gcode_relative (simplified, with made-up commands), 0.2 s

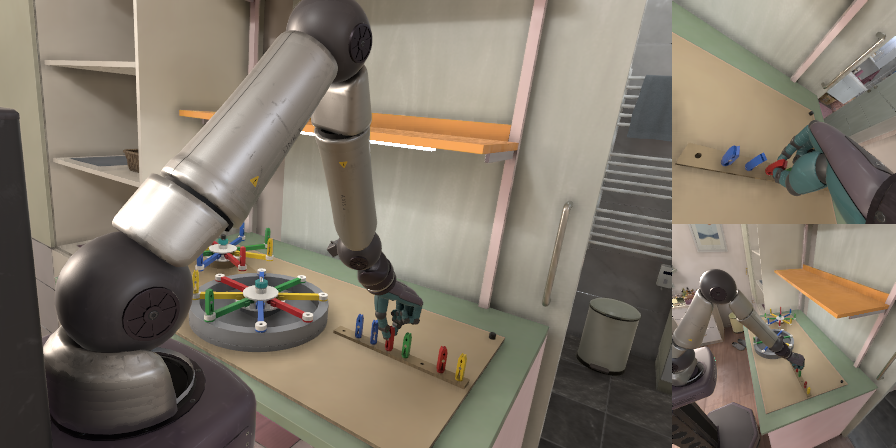R 583 -87 58, 5 -2 -100, 92 -40 5, 0, tips 15 35 124, 16 56 125, 6 44 73, -10 40 65, -21 39 59. Base. Camera -179 -339 483, 86 45 -26, 48 -87 8

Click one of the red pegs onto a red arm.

G91 G1 X0.0 Y0.1 Z2.5 A0.0 B0.0 C0.0 S0.1
M100 (thumb) 1.1 4.9 -2.1
M100 (index) 1.1 -3.6 -2.3
M100 (middle) 0.0 0.1 -1.0
M100 (ring) 0.0 0.0 -1.0
